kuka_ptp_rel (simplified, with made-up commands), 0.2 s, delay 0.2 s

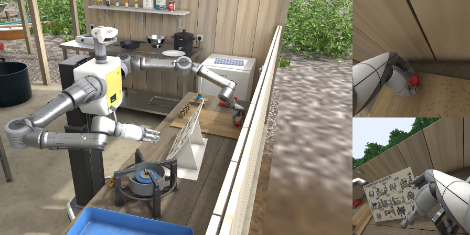R joints -37 76 29 122 -60 30 -154, 437 -356 251, 20 84 -50, 97 -24 0, 104, tips 9 -10 133, 25 113 135, 7 113 135, -11 113 131. L joints 87 34 -112 36 -91 50 -113, 860 275 43, 0 0 -100, -81 -59 0, 29, tips 15 -27 134, 26 -72 136, 7 -72 136, -11 -43 71. Torso joints 714. Base. Camera 823 -1499 933, -19 87 -45, 97 22 3

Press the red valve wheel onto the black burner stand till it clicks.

R: PTP_REL {A1 -0.09, A2 -0.10, A3 0.11, A4 0.05, A5 0.00, A6 0.05, A7 -0.04}
R: GRIP(103.5)
L: PTP_REL {A1 1.98, A2 1.54, A3 0.06, A4 2.37, A5 -0.02, A6 1.31, A7 0.31}
L: GRIP(9.8)
L: SET_thumb({thumb_x 4.6, thumb_y -29.0, thumb_z -17.8})
L: SET_index({index_x -2.4, index_y 15.9, index_z -6.7})
L: SET_middle({middle_x -0.5, middle_y 14.5, middle_z -8.1})
L: SET_ring({ring_x 0.0, ring_y 0.0, ring_z -1.5})
